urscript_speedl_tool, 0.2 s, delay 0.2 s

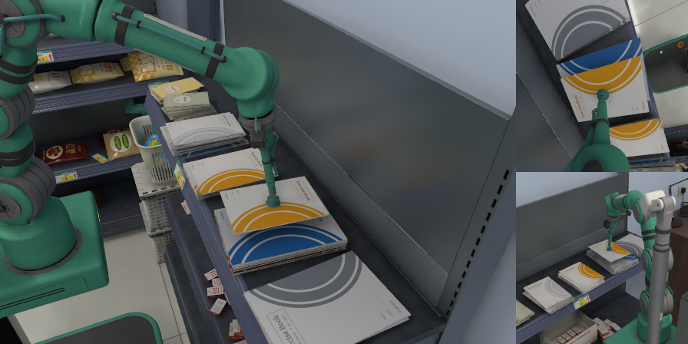R 33 589 702, 16 99 4, -97 16 -17, 0. Camera 661, 0 58 81, 100 1 0

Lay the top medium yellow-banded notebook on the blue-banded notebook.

speedl(in_tool([0.022, 0.004, 0.070, 0.00, 0.00, 0.00]), a=5)
rq_move(255)
